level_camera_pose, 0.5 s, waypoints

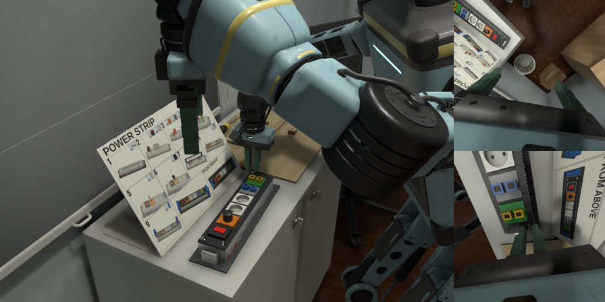R 58 673 1051, 0 100 0, -92 0 40, 14. L -56 294 574, 0 100 0, 1 0 -100, 110. Base. Camera 753, -1 51 86, 100 2 0
R514668513500600500408500540014 L486573394500600500501500400110 B500500500

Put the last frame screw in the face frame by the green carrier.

R528663553499600500409500541017
